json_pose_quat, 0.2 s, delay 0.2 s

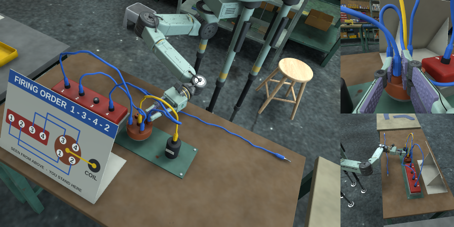R 683 487 985, 93 36 -7, 37 -93 2, 14. Base. Camera 940 1063 1742, -33 -56 -76, -92 36 13
{"arm": {"position": [0.683, 0.487, 0.985], "rotation": [0.121, -0.716, -0.143, -0.672], "gripper": 0.014}, "base": [0.000, 0.000, 0.000]}

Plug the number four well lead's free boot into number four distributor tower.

{"arm": {"position": [0.684, 0.486, 0.986], "rotation": [0.117, -0.720, -0.141, -0.670], "gripper": 0.029}}
